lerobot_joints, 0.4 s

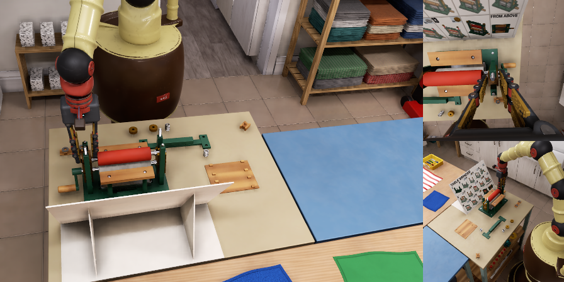R joints 45 24 25 81 0 48 158, 483 -453 157, 2 -1 -100, -40 -92 0, 31. Torso joints 288. Base. Camera 1307 -782 1017, -53 51 -68, 62 78 11
{"j1.pos": 45.2, "j2.pos": 24.4, "j3.pos": 25.4, "j4.pos": 80.9, "j5.pos": 0.5, "j6.pos": 48.0, "j7.pos": 157.9, "grip.pos": 23, "t1.pos": 288.1, "forward.pos": 0.0, "left.pos": 0.0, "turn_left.pos": 0.0}

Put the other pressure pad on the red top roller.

{"j1.pos": 45.3, "j2.pos": 19.5, "j3.pos": 23.7, "j4.pos": 82.9, "j5.pos": 1.0, "j6.pos": 52.9, "j7.pos": 153.2, "grip.pos": 32, "t1.pos": 288.1, "forward.pos": -0.1, "left.pos": 0.0, "turn_left.pos": 0.0}
